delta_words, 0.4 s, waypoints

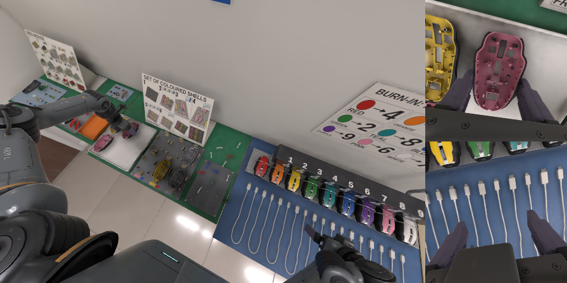R 423 648 -107, 14 94 31, 91 0 -42, 94. L -511 763 410, 0 100 0, 92 0 -39, 67. Base. Head 25 66. Camera 795, 0 91 41, 100 0 0

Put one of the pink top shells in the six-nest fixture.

R right 0 L up 7 tipaway 0 close 5 B500500500 E499500
